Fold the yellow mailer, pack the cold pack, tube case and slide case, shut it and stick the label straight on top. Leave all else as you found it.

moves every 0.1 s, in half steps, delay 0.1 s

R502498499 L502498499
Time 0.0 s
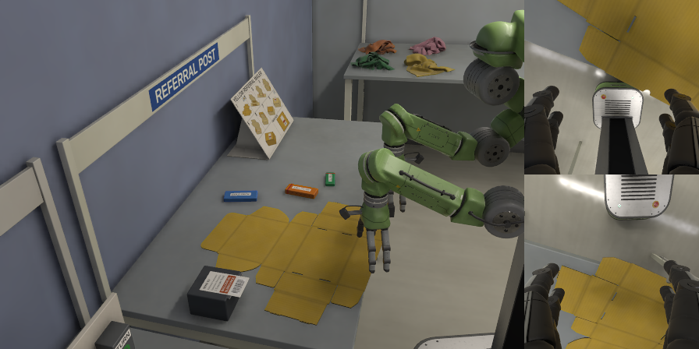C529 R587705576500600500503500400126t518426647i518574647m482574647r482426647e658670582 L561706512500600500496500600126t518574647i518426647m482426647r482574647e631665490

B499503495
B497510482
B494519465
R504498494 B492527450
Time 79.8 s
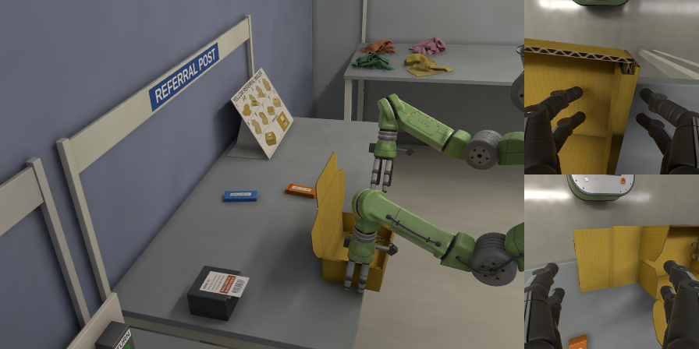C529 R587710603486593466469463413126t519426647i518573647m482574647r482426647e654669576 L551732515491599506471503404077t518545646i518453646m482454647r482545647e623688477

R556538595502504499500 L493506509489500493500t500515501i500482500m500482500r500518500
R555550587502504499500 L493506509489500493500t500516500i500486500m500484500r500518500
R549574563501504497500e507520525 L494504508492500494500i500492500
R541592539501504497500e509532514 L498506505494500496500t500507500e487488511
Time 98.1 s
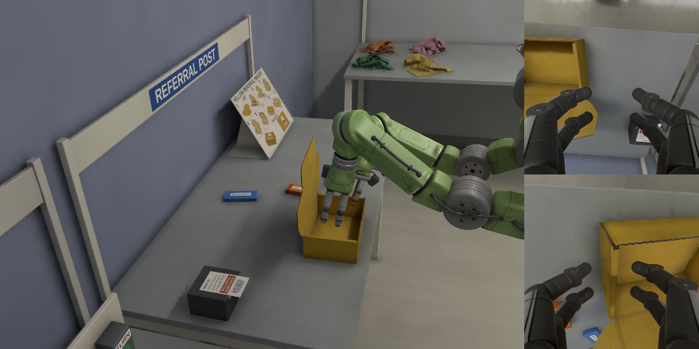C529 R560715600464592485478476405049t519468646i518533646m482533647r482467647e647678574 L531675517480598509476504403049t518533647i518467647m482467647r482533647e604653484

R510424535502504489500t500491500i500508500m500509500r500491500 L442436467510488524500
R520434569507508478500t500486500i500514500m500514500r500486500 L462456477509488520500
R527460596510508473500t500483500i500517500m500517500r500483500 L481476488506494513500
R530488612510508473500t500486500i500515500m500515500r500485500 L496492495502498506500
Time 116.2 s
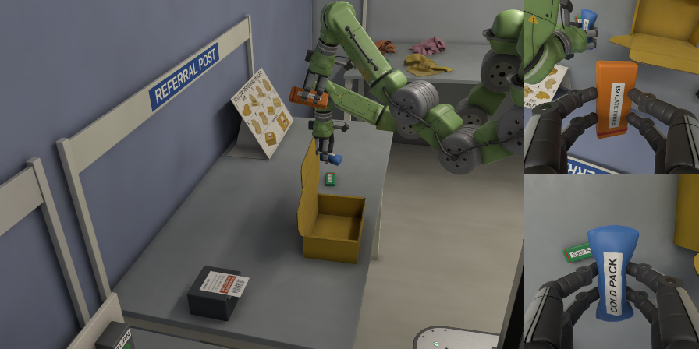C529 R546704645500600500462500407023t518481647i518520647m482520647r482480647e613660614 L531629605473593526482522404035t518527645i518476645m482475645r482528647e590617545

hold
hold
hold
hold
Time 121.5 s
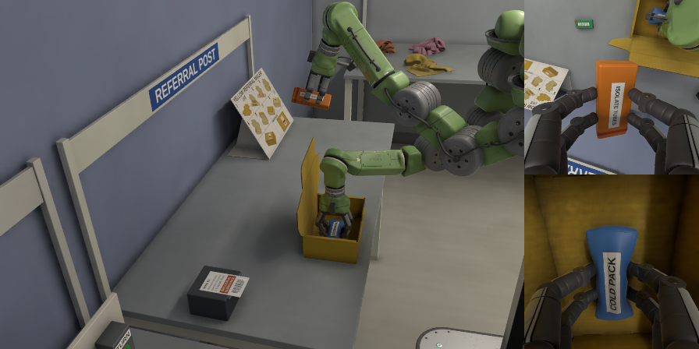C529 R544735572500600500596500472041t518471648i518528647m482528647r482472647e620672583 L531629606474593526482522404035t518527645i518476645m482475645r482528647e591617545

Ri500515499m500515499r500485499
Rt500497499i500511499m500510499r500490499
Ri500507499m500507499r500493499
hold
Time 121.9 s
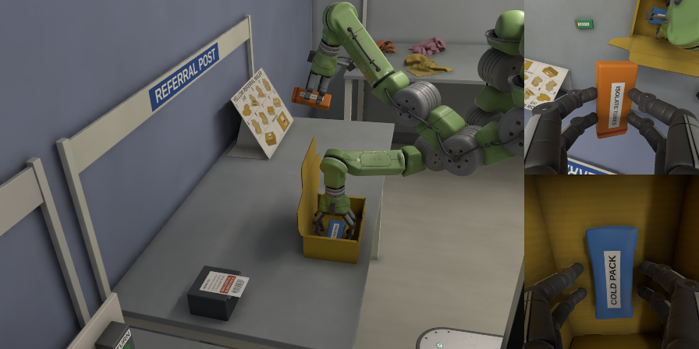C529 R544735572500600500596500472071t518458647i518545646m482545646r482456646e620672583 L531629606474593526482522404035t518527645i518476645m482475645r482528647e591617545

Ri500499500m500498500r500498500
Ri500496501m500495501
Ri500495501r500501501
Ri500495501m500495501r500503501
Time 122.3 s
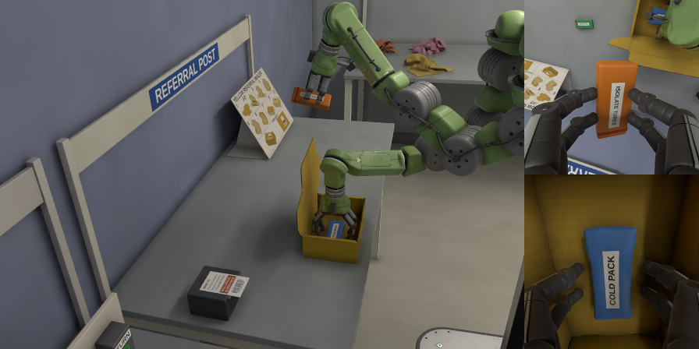C529 R544735572500600500596500472070t518458646i518545646m482544646r482453646e620672583 L531629606474593526482522404035t518527645i518476645m482475645r482528647e591617545

Ri500495500r500504500
Rm500496500r500504500
Ri500497500r500504500
Ri500500501m500497500r500502500
Ri500501500
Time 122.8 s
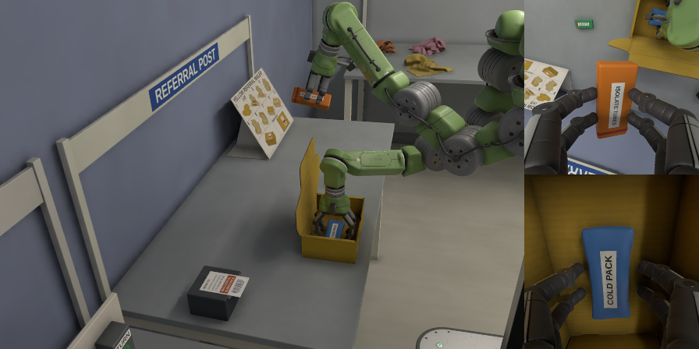C529 R544735572500600500596500472066t518458646i518540647m482541647r482458646e620672583 L531629606474593526482522404035t518527645i518476645m482475645r482528647e591617545

hold
R504498499m500500501
R504482499i500502500m500501500
R505464496i500501500
R509442495
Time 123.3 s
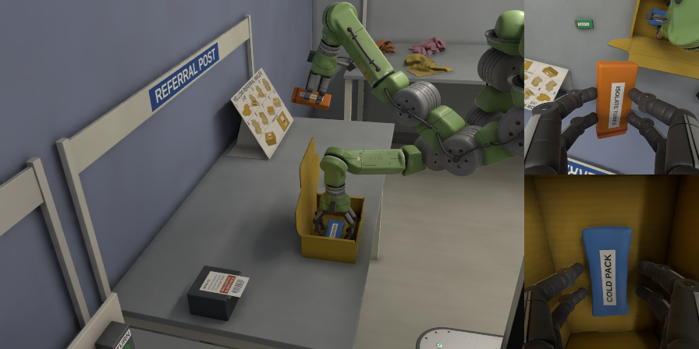C529 R544731572500600500596500472067t518458646i518541647m482541647r482458646e621671583 L530629606474593526482522404035t518527645i518476645m482475645r482528647e591617545

R511424496m500501500
R512416498
R514420504500500500500t500498500i500503500m500503500r500497500
R530432532500498506500
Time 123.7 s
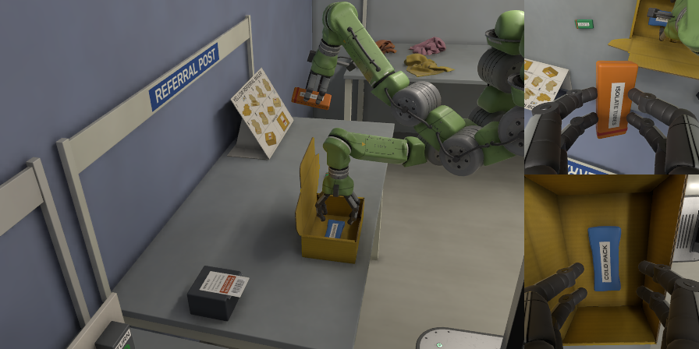C529 R547715572499600500596501472068t518458646i518542647m482542647r482458646e622666583 L531629606474593526482522404035t518527645i518476645m482475645r482528647e591617545

R547444568500496513500t500498500
R554464594500496513500
R550480608503496508500
R542492615503494503500
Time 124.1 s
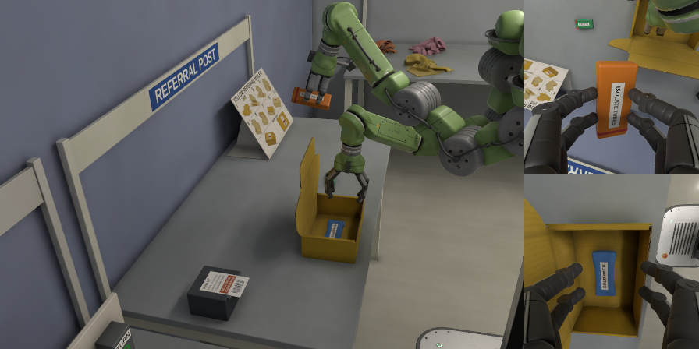C529 R556706591490600500596509475072t518456646i518544647m482544647r482456646e636667590 L531629606474593526482522404035t518527645i518476645m482475645r482528647e591617545

R534500615504494501500 L502502495
R525504616506496500500 L517512481501500504500
R519506616506496498500 L534528465501502510500
R511506617506496498500 L554550447497502510500
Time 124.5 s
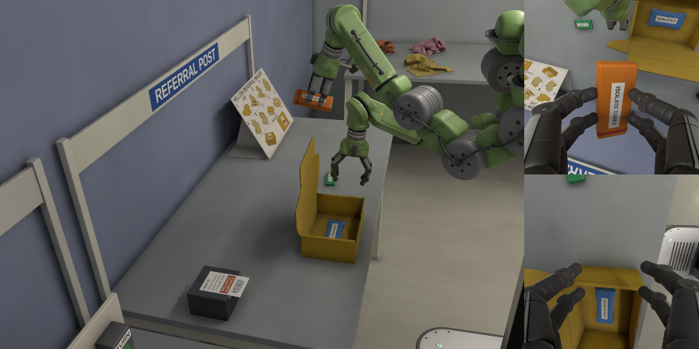C529 R562707616490599502597510479072t518456646i518544647m482544647r482456646e640667597 L534632603471592527481522404035t518527645i518476645m482475645r482528647e594624542

R503506618506496498500e475478538 L564568435494500506500
R492508617503494497500e463472547 L563580432491500505500
R481510617502494495500 L555588432488500502500
R470512616502496493500 L544598436485500499500
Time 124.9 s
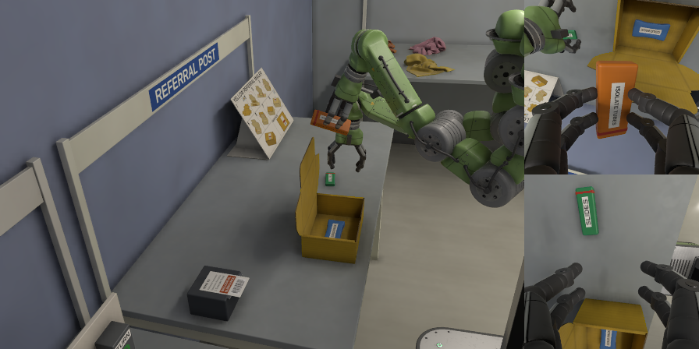C529 R560709642493600503598507483072t518456646i518544647m482544647r482456646e632662607 L547649588466591523479516404035t518527645i518476645m482476645r482528647e607642531

R462510611500496494500 L533600438482500498500
R462506587497494492500 L521606440480500496500
R472502559497496492500 L511608441478502497500
R485500529499498496500 L499610443477502495500
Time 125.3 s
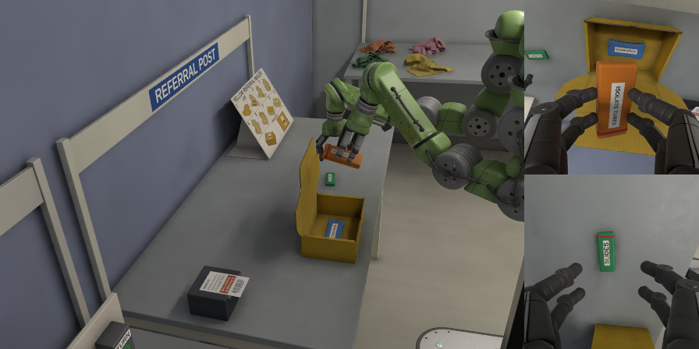C529 R553711661500600500599500486072t518456646i518544647m482544647r482456646e619654620 L552672576468594510478503402035t518527645i518476645m482476645r482528647e616656521

R496498508 L487608445477500493500e506534481
L477608453473500490500
L469606460473500488500
L472588474476500487500
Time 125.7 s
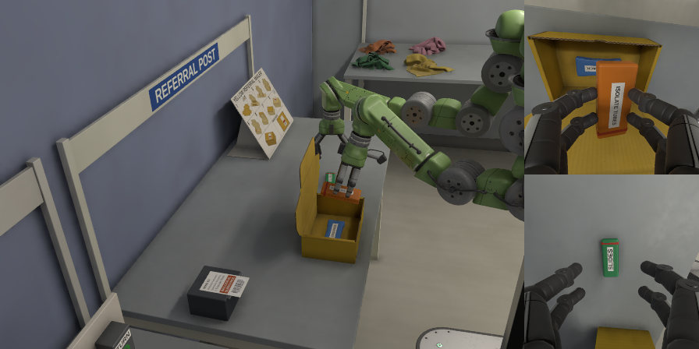C529 R552711662500600500599500486072t518456646i518544647m482544647r482456646e618653621 L547696565474596492478486404035t518527645i518476645m482475645r482528647e615662519

L480562486482502489500
L491530493489502493500
hold
hold
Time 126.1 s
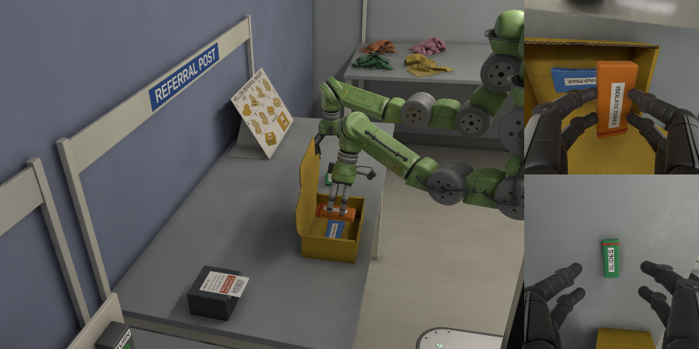C529 R552711663500600500599500486072t518456646i518544647m482544647r482456646e618654621 L544705563480597483476478405035t518527645i518476645m482476645r482528647e611663522

hold
L501498497
R501498497
hold
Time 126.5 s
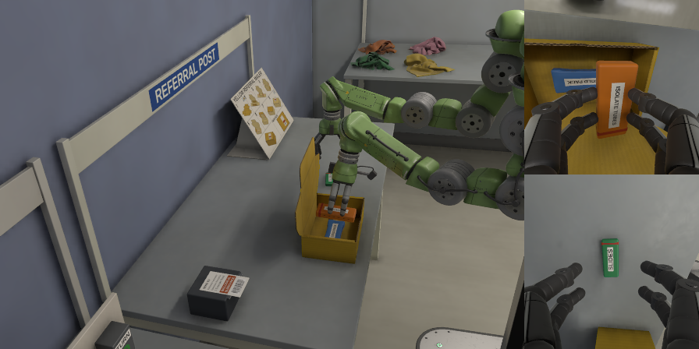C529 R552711662500600500599500486072t518456646i518544647m482544647r482456646e618654621 L544705563480597483476479405035t518527645i518476645m482475645r482528647e611663522

hold
R502496495
hold
hold
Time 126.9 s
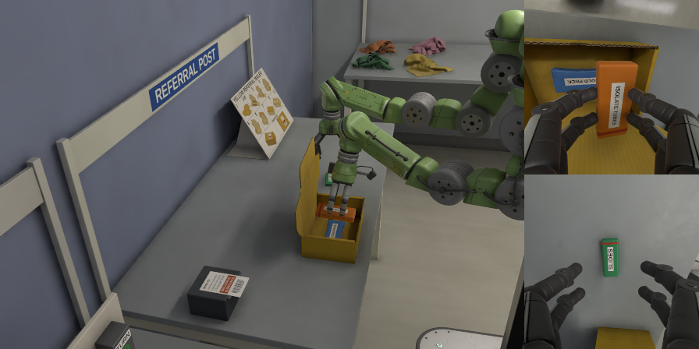C529 R552711662500600500599500486072t518456646i518544647m482544647r482456646e618654621 L544705563480597483476479405035t518527645i518476645m482475645r482528647e611663522

L498514501
L494530502
L492548503
L492560501
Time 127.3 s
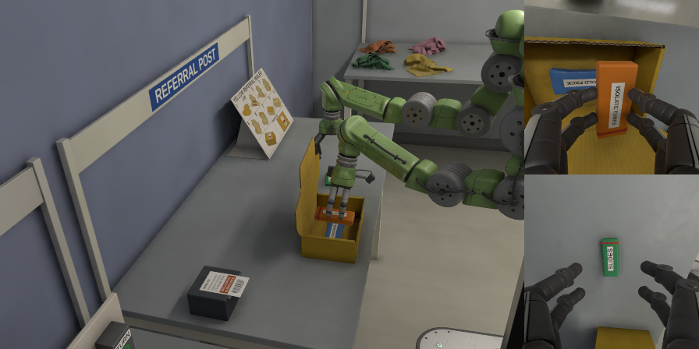C529 R552711662500600500599500486072t518456646i518544647m482544647r482456646e618654621 L543709564480597483476479405035t518527645i518476645m482475645r482528647e611664522

L492566501
L494564500
L496552499
L497538499t500494499i500511497m500511498r500484495
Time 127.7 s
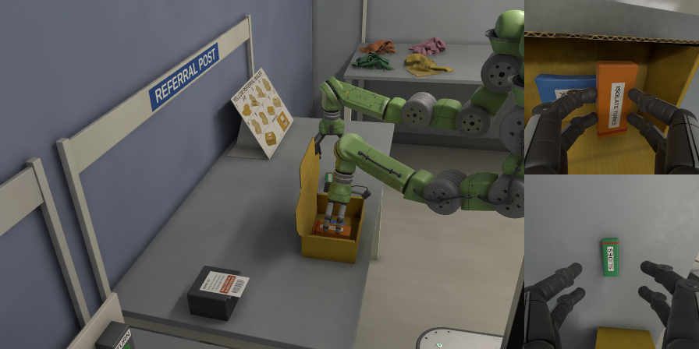C529 R552711662500600500599500486072t518456646i518544647m482544647r482456646e618654621 L541725564480597483476478405035t518527645i518476645m482475645r482528647e610671523

L497518499t500498499i500504499m500504499r500495498
Lt500501500i500499500m500499500r500501500
Lt500501500i500499500r500501500
Lt500502500i500498500m500498500r500502500
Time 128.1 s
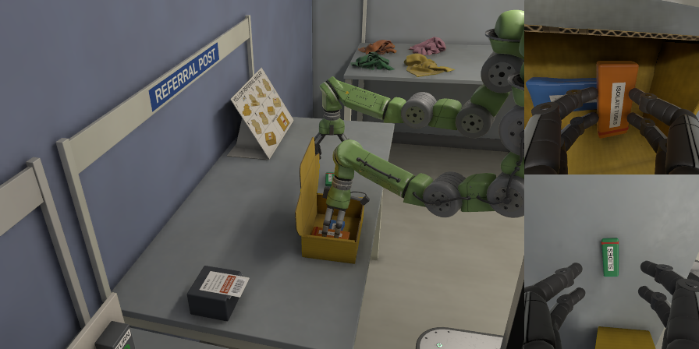C529 R552711662500600500599500486072t518456646i518544647m482544647r482456646e618654621 L541727565480597483476479405037t518529645i518475645m482475645r482529647e610672523

Lt500502500i500497500m500497500r500503500
Lt500506500i500492500m500492500r500507500
Lt500508501i500490501m500490501r500507500
hold
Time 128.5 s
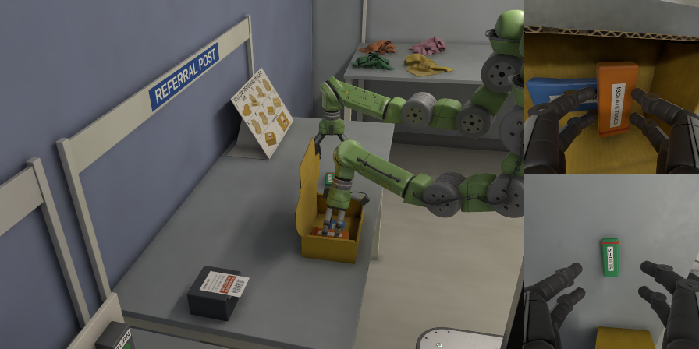C529 R552711662500600500599500486072t518456646i518544647m482544647r482456646e618654621 L541728564480597483476479405050t518534645i518468646m482468646r482535647e610672522

Lt500503501i500495501m500495501
hold
hold
L503484497i500499500m500499500
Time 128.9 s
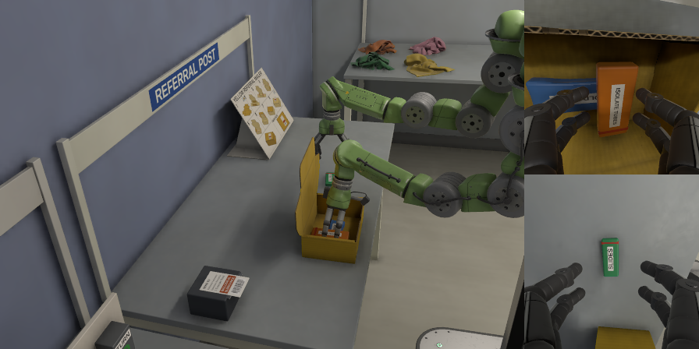C529 R552711662500600500599500486072t518456646i518544647m482544647r482456646e618654621 L541728564480597483476479405058t518537646i518464647m482463647r482537647e610672522

L507468495
L509450495
L509438497
L511432496
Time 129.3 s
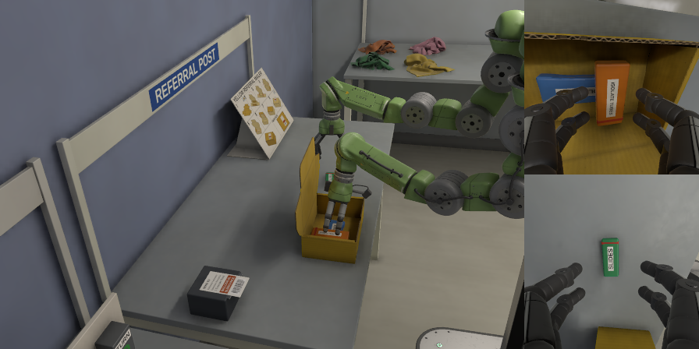C529 R552711662500600500599500486072t518456646i518544647m482544647r482456646e618654621 L542719564480597484476479405058t518537646i518463647m482463646r482537647e611671522

L512432492502500499500
L524434479511496502500
L540440463521492505500
L555464445526490508500e563518432
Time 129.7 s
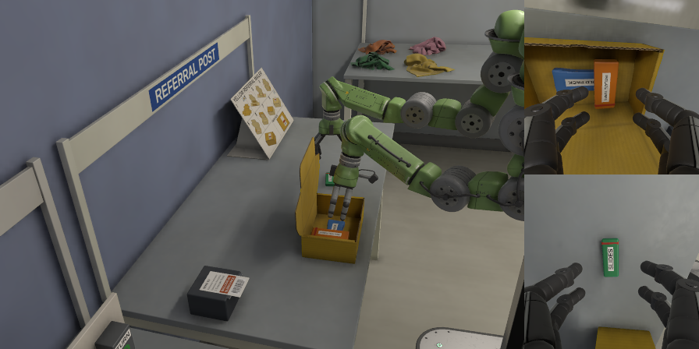C529 R552711662500600500599500486072t518456646i518544647m482544647r482456646e618654621 L547704560478597491479487403058t518537646i518463647m482463646r482537647e616667516

R503496497 L564490433528488507500e581528417
L569506430530488507500
L566514433530488507500
L551514446528490507500
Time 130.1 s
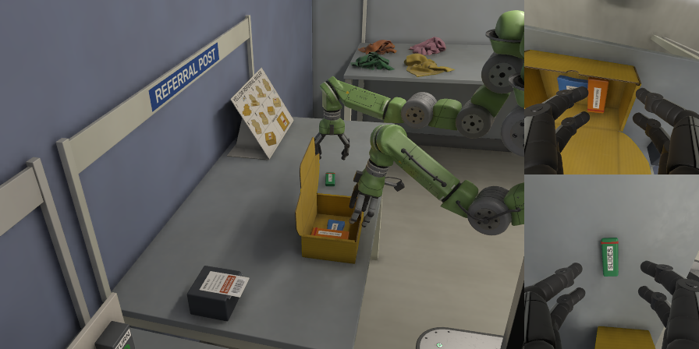C529 R553711662500600500599500486072t518456646i518544647m482544647r482456646e618654621 L561703547472595511487508401058t518537646i518463647m482463646r482537647e636675498

L536510462523492505500
L519504481511494502500
L506502494
L502502499500500500500
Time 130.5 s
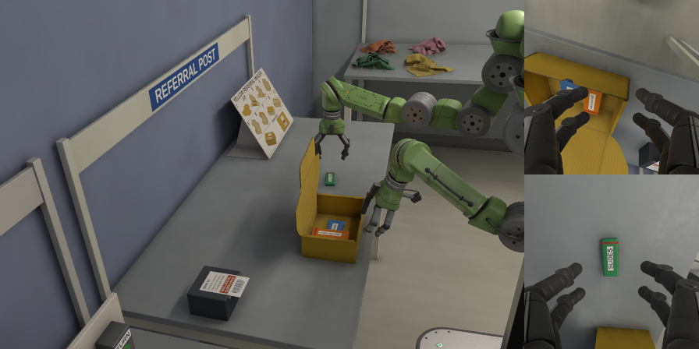C529 R552711662500600500599500486072t518456646i518544647m482544647r482456646e618654621 L566704542468593520491518402058t518537646i518463647m482463646r482537647e645678492

hold
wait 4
L502500499
hold
L502498499
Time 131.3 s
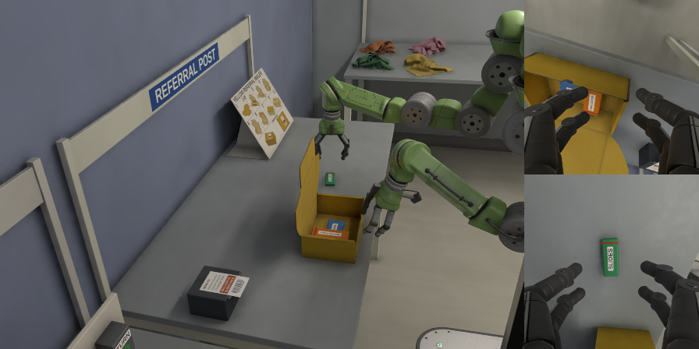C529 R552711662500600500599500486072t518456646i518544647m482544647r482456646e618654621 L566705542468593520491518402058t518537646i518463647m482463646r482537647e645678492

hold
hold
B500502498
B502505495
B503506493
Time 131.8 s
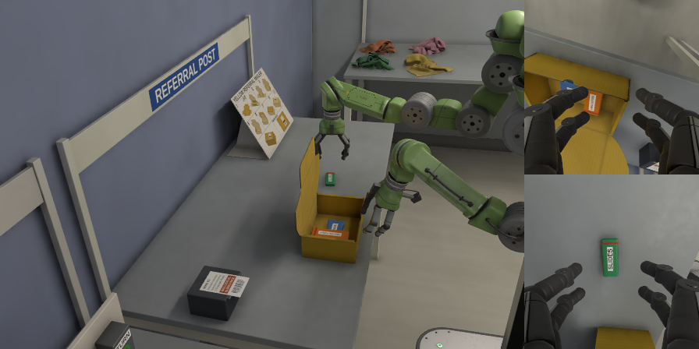C529 R553711662500600500599500486072t518456646i518544647m482544647r482456646e618654620 L565704542468593520490518402058t518537646i518463647m482463646r482537647e644678491

hold
hold
hold
hold
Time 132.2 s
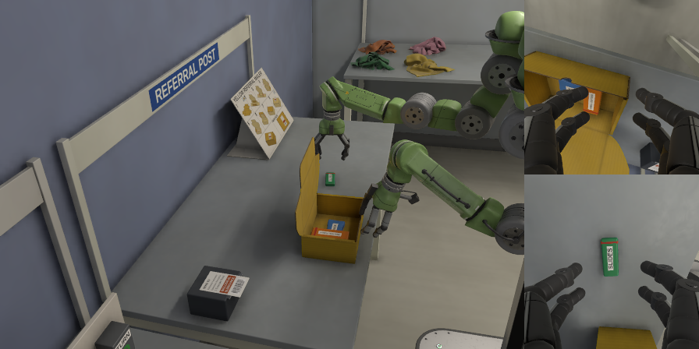C529 R553711662500600500599500485072t518456646i518544647m482544647r482456646e618654620 L564705542469593521489518402058t518537646i518463647m482463646r482537647e643678490

hold
hold
hold
R493498492500498500500
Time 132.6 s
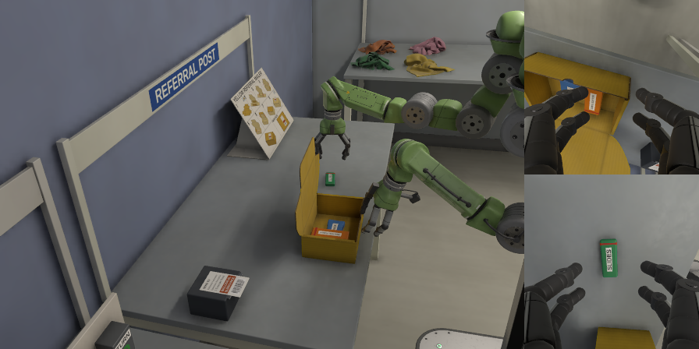C529 R553711662500600500599500485072t518456646i518544647m482544647r482456646e618654620 L565705542469593521489518402058t518537646i518463647m482463646r482537647e643678490

R485498488500496500500
R491498493502496499500
R499498496
hold
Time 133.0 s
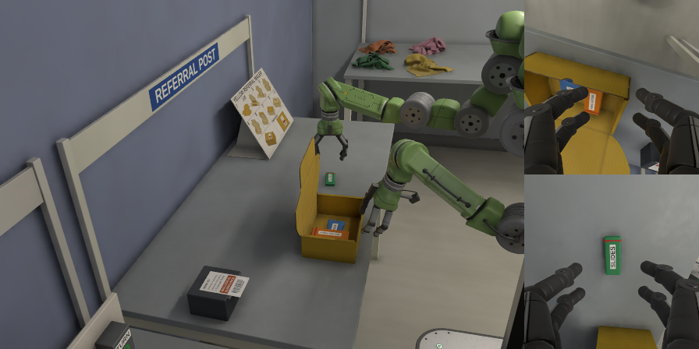C529 R551711661500600500599500487072t518456646i518544647m482544647r482456646e616653620 L565705542469593521489518402058t518537646i518463647m482463646r482537647e643678490

hold
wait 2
R500498500
hold
hold
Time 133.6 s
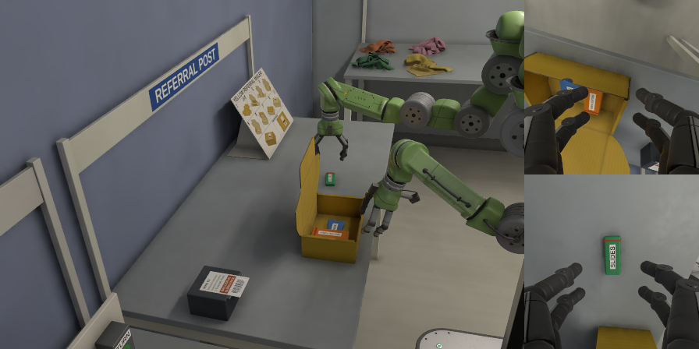C529 R551711661500600500599500487072t518456646i518544647m482544647r482456646e616653620 L565705542469593521489518402058t518537646i518463647m482463646r482537647e643678490

hold
B500499500
R502498499 B499497501
hold
hold
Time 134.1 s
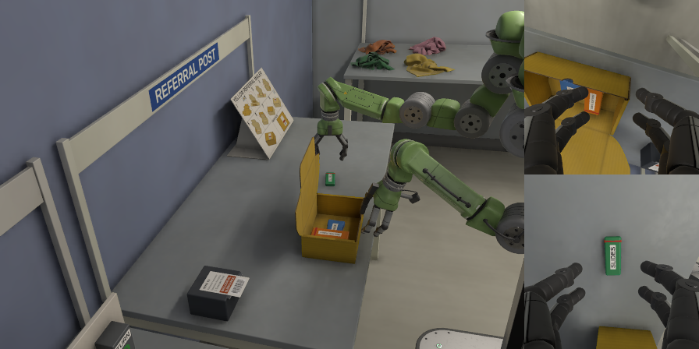C529 R551711661500600501599500487072t518456646i518544647m482544647r482456646e616653620 L565705542469593521489518402058t518537646i518463647m482463646r482537647e644678491

hold
hold
R501514496t500502500i500498500m500498500r500502500
R503532497t500505500i500495500m500495500r500505500
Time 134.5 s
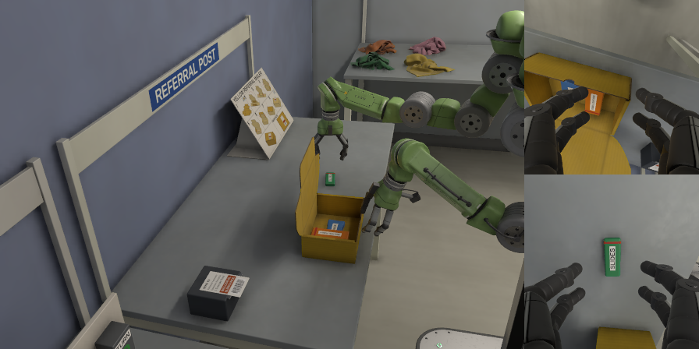C529 R551711662500600500599500487072t518456646i518544647m482544647r482456646e616654620 L565705543469593520489518402058t518537646i518463647m482463646r482537647e644678491

R505552496t500505500
R505568496t500505500i500495500m500495500r500505500
R504574499t500505500i500495500m500495500r500505500
R502570499i500495500r500505500
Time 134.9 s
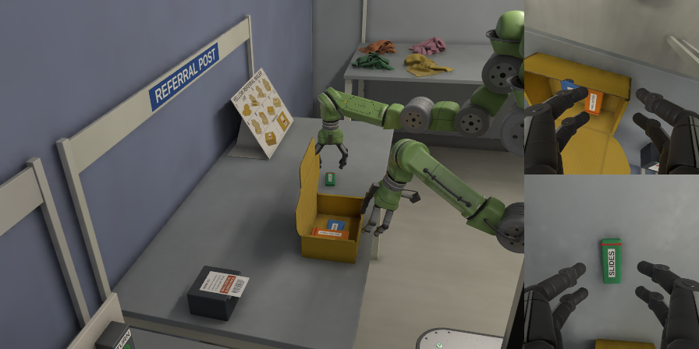C529 R552724661501600500599499487061t518462646i518539647m482538647r482461646e617660620 L565705543469593520489518402058t518537646i518463647m482463646r482537647e644678491

R501556497t500503500i500495500m500495500r500505500
R501540497t500501500i500498500m500498500r500501500
R501520497r500501500
hold
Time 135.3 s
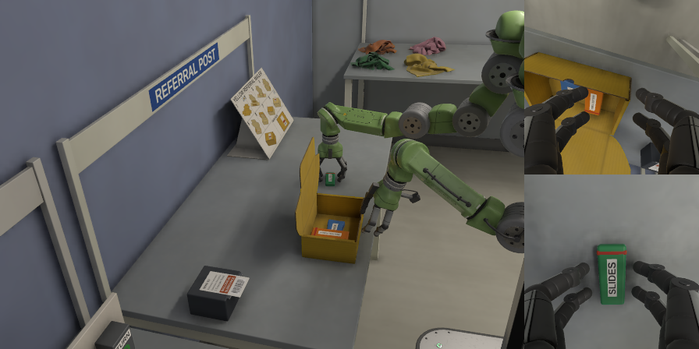C529 R551736661501600500599499488053t518465646i518534647m482534647r482465646e616663620 L565705543469593520489518402058t518537646i518463647m482463646r482537647e644678491

hold
Rt500502500i500497500m500497500r500502500
R502500499t500508500i500492500m500492500r500508500
Rt500512500i500488500m500488500r500511500
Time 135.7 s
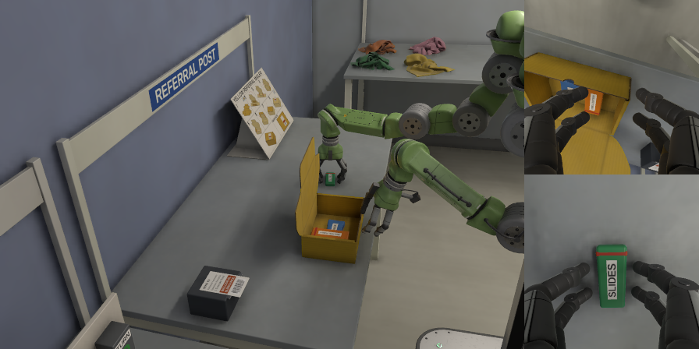C529 R551736661500600500599500488048t518468646i518532647m482532647r482468646e616663620 L565705543469593520489518402058t518537646i518463647m482463646r482537647e644678491

Rt500511500i500489500m500488500r500511500
Rt500503499i500495499m500495499r500505499
Rt500506498i500489497m500490497r500509498
Rt500510496i500483494m500484494r500515495
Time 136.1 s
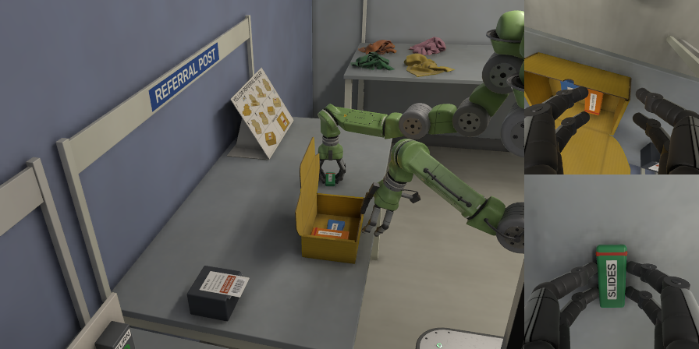C529 R552736661500600500599500487033t518476646i518525647m482525646r482475646e616663620 L565705543469593521489518402058t518537646i518463647m482463646r482537647e644678491

Rt500511497m500485495r500515495
Rm500486496
hold
Rr500515496
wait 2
R502460499
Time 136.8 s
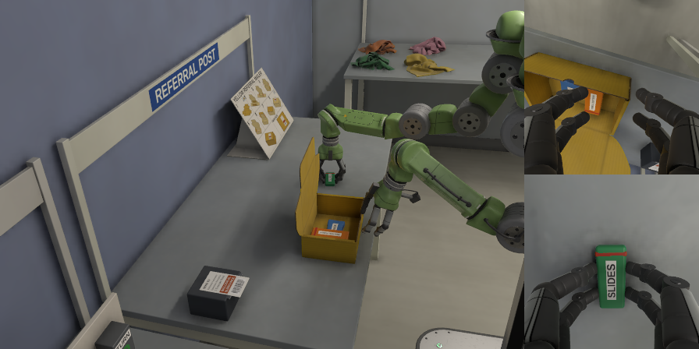C529 R551736661500600500599500487031t518477646i518523646m482523646r482476646e616663620 L565705543469593520489518402058t518537646i518463647m482463646r482537647e644678491

R502428499
R501442497
R501478497
hold
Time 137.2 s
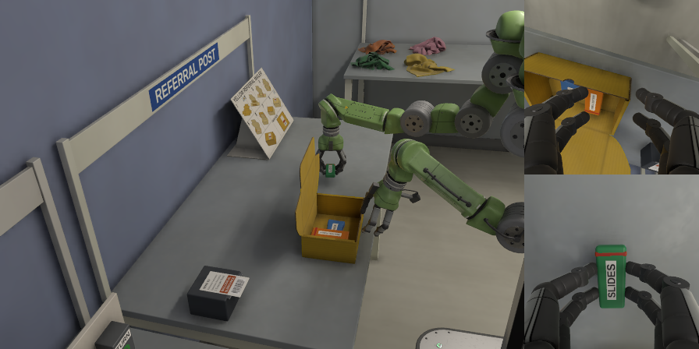C529 R552726661500600501599500487031t518477646i518523646m482523646r482476646e617660620 L565705543469593521489518402058t518537646i518463647m482463646r482537647e644678491

hold
hold
hold
hold
hold
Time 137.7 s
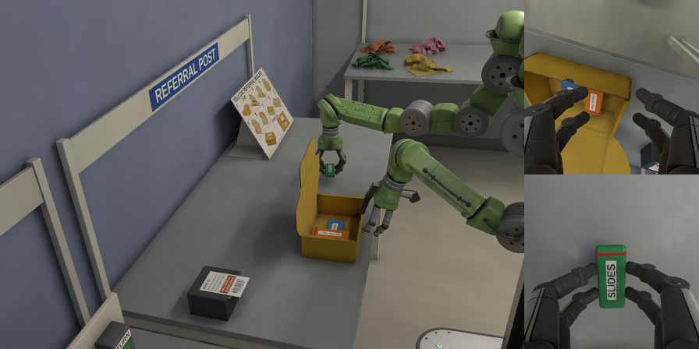C529 R551726661500600500599500487031t518477646i518523646m482523646r482476646e617660620 L565705543469593520489518402058t518537646i518463647m482463646r482537647e644678491

hold
hold
hold
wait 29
R506494487501516502500i500486496r500515495
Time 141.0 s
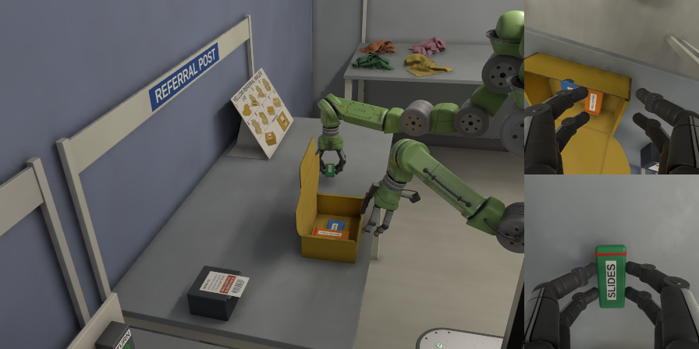C529 R551726661500600500599500487031t518477646i518523646m482523646r482476646e617660620 L565705543469593520489518402058t518537646i518463647m482463646r482537647e644678491

R509488471501534502500
R516476444501550504500
R522464418501564504500
R524458399499570504500
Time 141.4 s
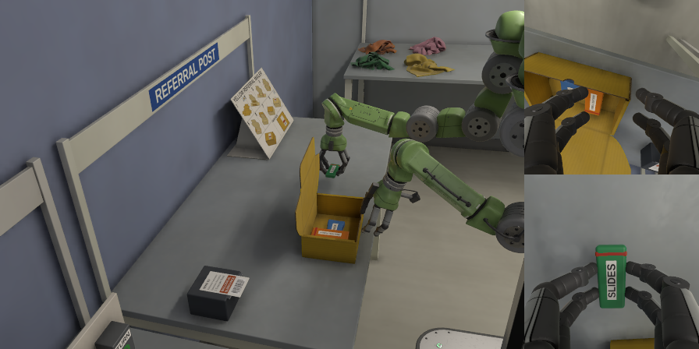C529 R554721650498600502588503453031t518477646i518524646m482523646r482476646e624665612 L565705543469593520489518402058t518537646i518463647m482463646r482537647e644678491

R520456392498572505500
R512458388498568505500
R506462388495566504500
R499464388492564503500
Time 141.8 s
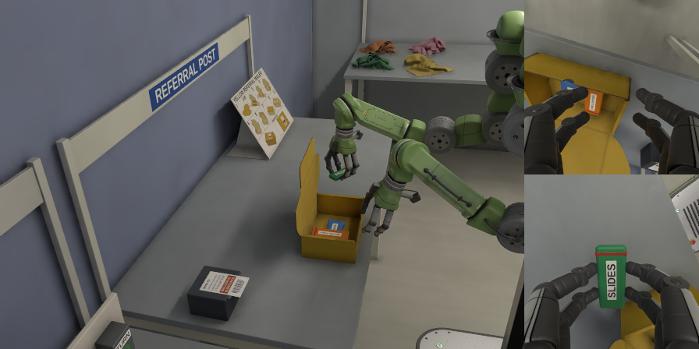C529 R557712627494600503553506415031t518477646i518524646m482523646r482476646e632669601 L565705542469593521489518402058t518537646i518463647m482463646r482537647e643678491

R494466386492560501500
R487470384494558500500
R481476384493556498500
R475484386492556496500
